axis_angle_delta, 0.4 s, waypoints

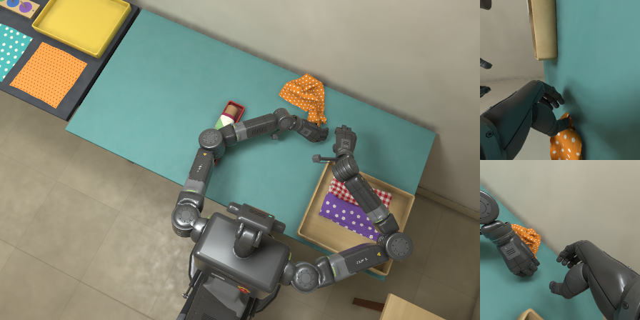R 591 -155 187, 31 7 -95, 92 22 31, 44, tips 14 17 124, 21 76 126, 4 77 125, -12 76 122, -28 78 110. L 667 -80 26, 67 -32 -67, 43 90 0, 30, tips 15 -24 124, 21 -69 125, 4 -69 125, -12 -70 122, -27 -72 110. Base. Camera -26 -13 1626, 26 11 -96, 42 -91 1

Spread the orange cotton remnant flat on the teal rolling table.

right position: 0.0 0.0 0.0; rotation: -0.92 0.38 -0.09 0.1; thumb: 0.0 0.0 0.0; index: 0.0 0.0 0.0; middle: 0.0 -0.1 0.0; ring: 0.0 0.0 0.0; little: 0.0 0.0 0.0
left position: 0.2 0.3 0.1; gripper: 2.2; thumb: 0.0 -0.4 0.0; index: 0.0 0.4 -0.1; middle: 0.0 0.2 -0.1; ring: 0.0 0.5 0.0; little: 0.0 0.5 0.0
base: 0.0 0.0 0.0
